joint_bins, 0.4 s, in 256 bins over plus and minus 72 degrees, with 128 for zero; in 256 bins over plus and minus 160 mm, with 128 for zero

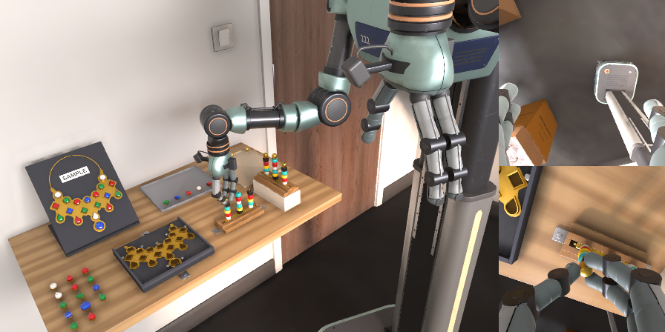R joints 8 -5 91 -5 -99 133, 460 -206 97, 0 0 -100, -68 -74 0, 3, tips 0 -10 145, 12 11 146, -12 10 146. L joints 16 99 129 -73 97 -52, 349 385 495, 0 0 -100, 0 -100 0, 126, tips 0 75 145, 12 -74 147, -12 -74 147. Torso joints 896. Base. Camera 630 745 739, -22 -84 -49, -95 29 -8

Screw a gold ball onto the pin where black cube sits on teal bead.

128 128 128 128 128 183 0 128 128 128 128 128 128 128 128 128 128 128 128 128 128 128 255 128 128 128 128 128 128 128 128 128 128 128 128 128
